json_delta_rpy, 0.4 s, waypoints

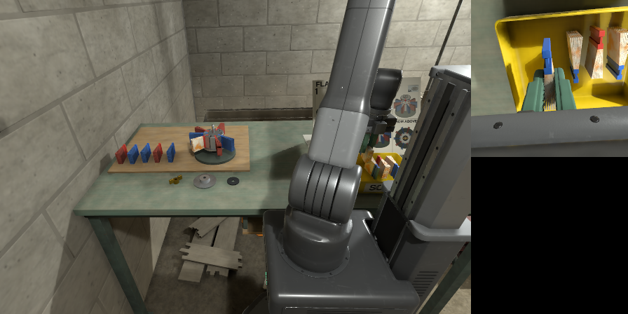R -190 -346 107, 1 -1 -100, -100 -2 -1, 11. Base. Camera 214 399 558, 4 -84 -54, -100 -3 -3

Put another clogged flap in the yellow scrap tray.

{"arm": {"position": {"x": -5.9, "y": 0.4, "z": -1.2}, "rotation": {"roll": 0.3, "pitch": 0.2, "yaw": 0.3}, "grip": 0.00}, "base": {"forward": -0.1, "left": 0.0, "turn_left": 0.0}}
